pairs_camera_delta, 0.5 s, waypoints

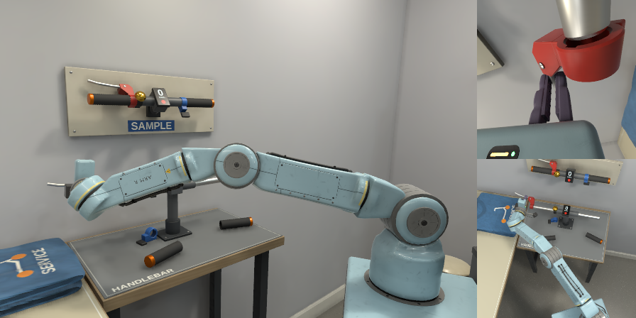R -435 75 853, -58 -6 81, -5 100 4, 7. Base. Camera 410, 2 -99 -16

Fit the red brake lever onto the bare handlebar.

position x=+51 y=+15 z=+62 rotation rx=-25.4 ry=+2.9 rz=-21.1 grip=-7 | base forward=+0 left=+0 turn_left=+0.0
